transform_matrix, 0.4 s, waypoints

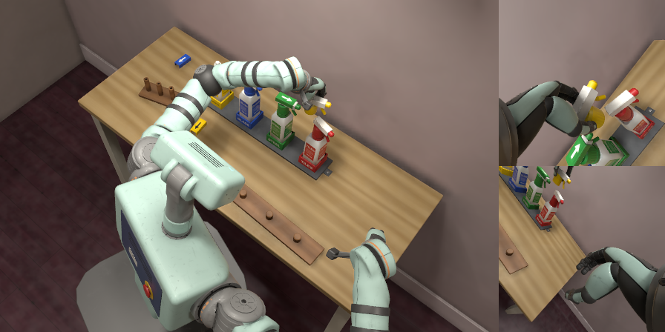R 429 -259 307, 0 0 -100, 87 50 0, 40, tips 12 13 105, 20 65 106, 6 66 105. L 582 186 283, 0 0 -100, -98 -18 0, 29, tips 12 -17 104, 20 -58 105, 5 -59 105. Base. Camera -25 -483 1385, 27 45 -85, 86 -51 0
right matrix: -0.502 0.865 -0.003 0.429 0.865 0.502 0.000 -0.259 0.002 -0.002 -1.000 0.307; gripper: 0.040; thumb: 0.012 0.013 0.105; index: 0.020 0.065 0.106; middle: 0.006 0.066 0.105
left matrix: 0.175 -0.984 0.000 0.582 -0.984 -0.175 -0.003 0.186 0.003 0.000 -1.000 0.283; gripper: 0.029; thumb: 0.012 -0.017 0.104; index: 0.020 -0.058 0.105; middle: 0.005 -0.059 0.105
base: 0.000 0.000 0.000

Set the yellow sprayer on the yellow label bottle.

right matrix: -0.501 0.865 -0.003 0.429 0.865 0.501 0.000 -0.258 0.001 -0.003 -1.000 0.307; gripper: 0.041; thumb: 0.013 0.012 0.105
left matrix: 0.175 -0.985 0.000 0.582 -0.985 -0.175 -0.004 0.186 0.004 0.000 -1.000 0.283; gripper: 0.014; thumb: 0.013 -0.034 0.100; index: 0.019 -0.050 0.103; middle: 0.005 -0.050 0.103
base: -0.037 0.105 -0.001
